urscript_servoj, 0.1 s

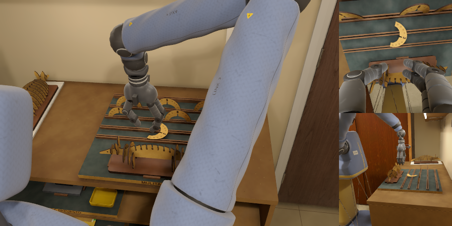R joints 135 21 -127 117 -58 29 -81, 658 -75 154, 0 -4 -100, -15 -99 4, 39, tips 0 -32 176, 15 30 178, -15 30 178. Torso joints 588. Base. Camera -147 -307 905, 75 14 -65, 14 -99 -4
servoj([2.3598, 0.3712, -2.2223, 2.0452, -1.0087, 0.5058, -1.4218])
rq_move(190)
set_thumb([0.000, -0.032, 0.176])
set_index([0.015, 0.030, 0.178])
set_middle([-0.015, 0.030, 0.178])
set_torso([0.588])
set_base([0.000, 0.000, 0.0000])

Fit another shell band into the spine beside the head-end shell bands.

servoj([2.3119, 0.3976, -2.2314, 1.9251, -1.0466, 0.5124, -1.4312])
rq_move(183)
set_thumb([0.000, -0.034, 0.176])
set_index([0.015, 0.032, 0.178])
set_middle([-0.015, 0.032, 0.178])
set_torso([0.589])
set_base([0.000, 0.000, 0.0001])
